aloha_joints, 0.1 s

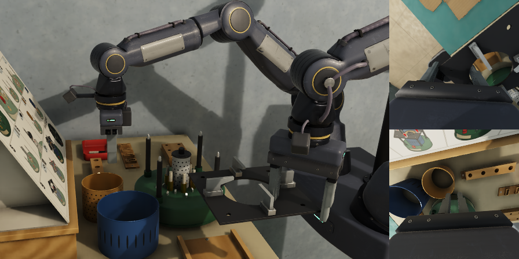R joints -15 56 -8 52 -13 76 18, 627 -128 125, -1 0 -100, -9 -100 0, 16. L joints -24 4 -23 115 -20 64 57, 358 253 181, -1 0 -100, 72 -69 0, 75. Torso joints 474. Base. Camera 720 825 546, -27 -90 -35, -96 27 5
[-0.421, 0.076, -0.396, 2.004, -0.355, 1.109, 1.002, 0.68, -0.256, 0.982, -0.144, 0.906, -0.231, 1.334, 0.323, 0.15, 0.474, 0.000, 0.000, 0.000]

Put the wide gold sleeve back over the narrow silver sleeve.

[-0.420, 0.067, -0.397, 2.006, -0.351, 1.106, 0.997, 0.59, -0.226, 1.057, -0.127, 0.772, -0.240, 1.378, 0.227, 0.15, 0.474, 0.000, 0.000, 0.000]
